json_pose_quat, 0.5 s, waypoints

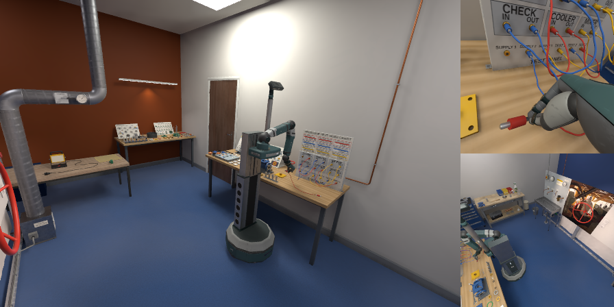R 115 437 906, -38 18 -91, 70 70 -15, 0, tips 10 41 124, 18 45 123, 6 45 62. Base. Camera 1263 -1440 1711, -73 62 -28, 63 77 5
{"arm": {"position": [0.115, 0.437, 0.906], "rotation": [0.215, -0.387, -0.897, -0.007], "gripper": 0.000, "thumb": [0.010, 0.041, 0.124], "index": [0.018, 0.045, 0.123], "middle": [0.006, 0.045, 0.062]}, "base": [0.000, 0.000, 0.000]}

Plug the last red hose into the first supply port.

{"arm": {"position": [0.082, 0.491, 0.828], "rotation": [0.331, -0.421, -0.839, -0.099], "thumb": [0.016, 0.053, 0.120], "index": [0.020, 0.036, 0.119], "middle": [0.006, 0.044, 0.066]}}
